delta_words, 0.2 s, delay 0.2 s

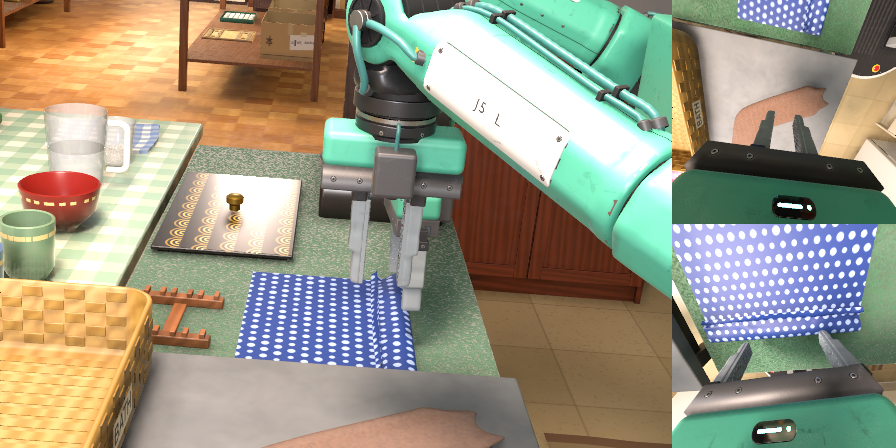R 115 448 1035, 2 100 -1, -7 2 100, 100. L 62 317 753, 0 100 1, 100 0 -1, 28. Base. Camera 1229, 3 35 94, 100 -8 0

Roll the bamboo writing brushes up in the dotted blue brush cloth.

R right 9 down 10 near 4 tipaway 1 cw 4 tipleft 1 L near 1 tipaway 0 B500500500
